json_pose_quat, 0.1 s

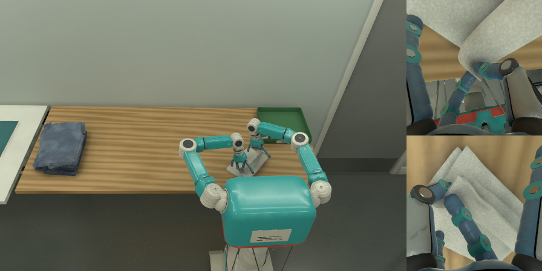R 500 -69 68, -21 -24 -95, -74 67 -1, 0, tips 0 -31 122, 84 0 118, 0 -31 103, -75 0 122. L 373 54 75, -20 -23 -95, 74 -67 1, 0, tips 0 8 119, 76 0 122, 0 -5 118, -75 0 122. Base. Camera -883 439 1643, 70 -8 -71, -7 -100 4
{"right": {"position": [0.500, -0.069, 0.068], "rotation": [0.145, 0.397, -0.903, 0.069], "gripper": 0.000, "thumb": [0.000, -0.031, 0.122], "index": [0.084, 0.000, 0.118], "middle": [0.000, -0.031, 0.103], "ring": [-0.075, 0.000, 0.122]}, "left": {"position": [0.373, 0.054, 0.075], "rotation": [0.065, 0.904, 0.398, -0.142], "gripper": 0.000, "thumb": [0.000, 0.008, 0.119], "index": [0.076, 0.000, 0.122], "middle": [0.000, -0.005, 0.118], "ring": [-0.075, 0.000, 0.122]}, "base": [0.000, 0.000, 0.000]}

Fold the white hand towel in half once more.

{"right": {"position": [0.501, -0.068, 0.068], "thumb": [0.000, -0.002, 0.107], "index": [0.085, 0.000, 0.117], "middle": [0.000, -0.039, 0.092]}, "left": {"position": [0.374, 0.056, 0.074], "rotation": [0.065, 0.904, 0.398, -0.141], "thumb": [0.000, -0.015, 0.100], "index": [0.076, 0.000, 0.121], "middle": [0.000, 0.025, 0.088]}, "base": [0.000, 0.000, 0.001]}
